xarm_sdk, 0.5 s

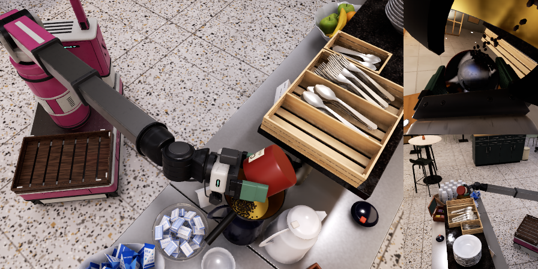R 866 846 365, 33 94 4, -82 31 -49, 91. Camera 1108 695 950, -53 5 -85, 10 99 0
arm.set_servo_cartesian([866.4, 845.6, 365.2, -85.8, 60.6, -15.7])
arm.set_gripper_position(826)

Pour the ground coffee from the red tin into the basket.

arm.set_servo_cartesian([867.0, 836.3, 378.9, -52.8, 62.7, 13.5])
arm.set_gripper_position(736)
